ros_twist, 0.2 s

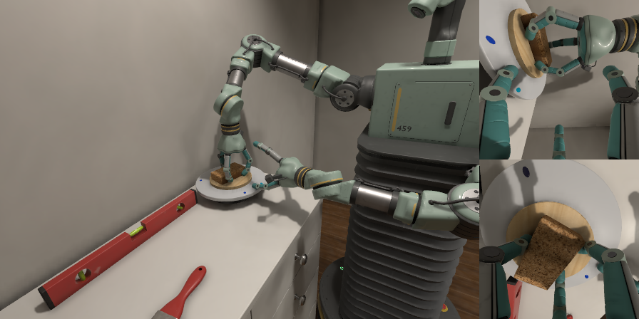R 328 -510 75, 1 -2 -100, 25 97 -2, 65, tips 0 -53 146, 28 19 145, -30 19 145. L 292 -399 116, -34 -94 -8, 30 -19 93, 142, tips 0 82 147, 70 -37 148, -71 -41 147. Camera 941 -25 471, -74 -54 -40, -56 82 -8

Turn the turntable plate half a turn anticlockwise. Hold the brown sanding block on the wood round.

right_twist: {linear: {x: 0.000, y: 0.000, z: 0.000}, angular: {x: 0.00, y: 0.00, z: 0.00}}
right_gripper: {position: 0.049}
right_thumb: {thumb_x: 0.000, thumb_y: 0.000, thumb_z: 0.000}
right_index: {index_x: 0.000, index_y: 0.000, index_z: 0.000}
right_middle: {middle_x: 0.000, middle_y: 0.000, middle_z: 0.000}
left_twist: {linear: {x: -0.149, y: -0.026, z: -0.004}, angular: {x: 0.00, y: 0.00, z: 0.00}}
left_gripper: {position: 0.142}
left_thumb: {thumb_x: 0.000, thumb_y: 0.000, thumb_z: 0.000}
left_index: {index_x: 0.002, index_y: -0.008, index_z: 0.000}
left_middle: {middle_x: 0.000, middle_y: 0.000, middle_z: 0.000}
